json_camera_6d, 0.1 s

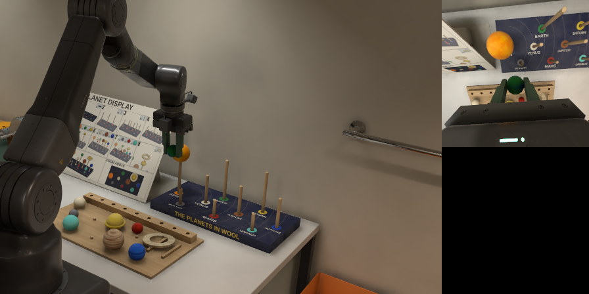R -142 13 1516, -3 91 40, 85 24 -47, 35. Base. Camera 731, 7 -94 -34
{"arm": {"position": [-0.142, 0.013, 1.516], "rotation": [0.527, -0.327, 0.785, 0.850, 0.236, -0.472], "gripper": 0.035}, "base": [0.000, 0.000, 0.000]}

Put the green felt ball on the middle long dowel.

{"arm": {"position": [-0.092, 0.001, 1.530], "rotation": [0.563, -0.316, 0.764, 0.826, 0.246, -0.507], "gripper": 0.034}, "base": [0.000, 0.000, 0.000]}
